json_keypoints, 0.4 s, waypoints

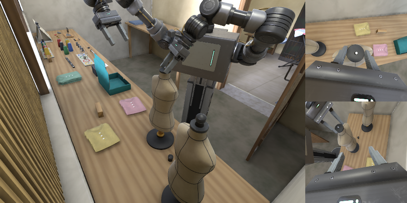R 577 -256 1361, 6 62 -78, 100 -9 0, 74. L 510 -58 1253, 38 -44 -82, -76 -65 0, 52. Camera 1174 239 1582, -72 -38 -58, -49 87 2
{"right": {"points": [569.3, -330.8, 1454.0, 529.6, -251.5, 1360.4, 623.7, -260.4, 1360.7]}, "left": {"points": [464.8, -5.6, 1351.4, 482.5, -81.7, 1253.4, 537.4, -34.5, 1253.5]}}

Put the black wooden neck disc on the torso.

{"right": {"points": [569.5, -330.8, 1454.2, 529.8, -251.4, 1360.6, 623.9, -260.4, 1360.8]}, "left": {"points": [464.9, -5.8, 1351.5, 477.2, -86.4, 1253.4, 542.8, -30.1, 1253.5]}}
